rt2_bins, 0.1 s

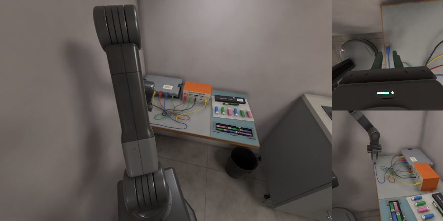R 514 -40 860, 9 18 -98, 88 -47 0, 29. Camera -90 -21 1516, 67 -18 -72, -26 -97 0

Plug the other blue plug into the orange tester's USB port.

0 128 128 125 128 128 128 188
